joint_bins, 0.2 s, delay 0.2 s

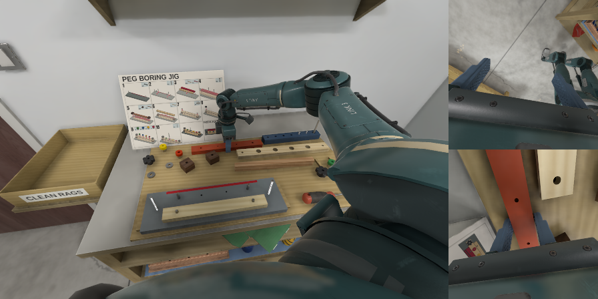R joints 90 50 -111 70 -83 71 -44, 537 -382 26, -1 0 -100, -89 45 0, 38. L joints 47 114 -32 108 111 -101 4, 271 514 289, 0 0 -100, 0 -100 0, 110. Torso joints 426. Base. Head -36 42. Camera 97 -49 501, 60 -44 -67, -59 -81 0

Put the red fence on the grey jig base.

130 129 128 130 128 130 129 0 128 128 128 128 128 128 128 255 128 128 128 128 128 128
